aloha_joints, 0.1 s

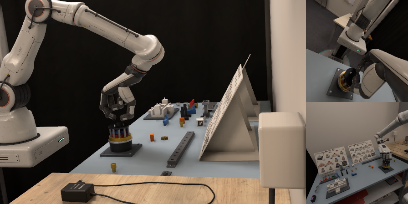R joints -2 26 95 -31 122 152, 475 35 119, -6 2 -100, -97 25 6, 8, tips 24 43 156, 26 84 157, 9 62 92, -14 59 82, -31 58 75. Torso joints 506. Base. Camera 948 -1182 424, -26 95 -19, 96 25 -9
[-0.029, 0.453, 1.653, -0.544, 2.131, 2.652, 0.06, 0.024, 0.043, 0.156, 0.026, 0.084, 0.157, 0.009, 0.062, 0.092, -0.014, 0.059, 0.082, -0.031, 0.058, 0.075, 0.506, 0.000, 0.000, 0.000]

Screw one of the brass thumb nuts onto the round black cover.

[-0.031, 0.445, 1.633, -0.579, 2.185, 2.631, 0.03, 0.024, 0.048, 0.155, 0.025, 0.085, 0.157, 0.009, 0.062, 0.101, -0.014, 0.058, 0.091, -0.030, 0.055, 0.080, 0.506, 0.000, 0.000, 0.000]
